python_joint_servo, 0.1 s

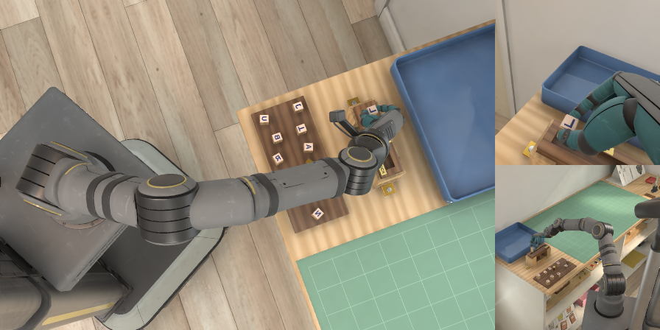R joints 72 50 37 76 20 35 -27, 531 -324 122, 24 45 -86, 88 -48 -1, 7, tips 13 25 104, 13 51 105, 5 38 53. Torso joints 522. Base. Camera 162 -346 1319, 11 11 -99, 66 -75 -1
arm.servo_j([1.249, 0.876, 0.637, 1.325, 0.341, 0.603, -0.477])
arm.gripper.move(0.007)
arm.move_thumb(0.013, 0.025, 0.104)
arm.move_index(0.013, 0.051, 0.105)
arm.move_middle(0.005, 0.038, 0.053)
torso.move(0.522)
base.move(0.000, 0.000, 0.000)

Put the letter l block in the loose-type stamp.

arm.servo_j([1.249, 0.874, 0.640, 1.337, 0.342, 0.581, -0.481])
arm.gripper.move(0.000)
arm.move_thumb(0.014, 0.036, 0.101)
arm.move_index(0.015, 0.041, 0.102)
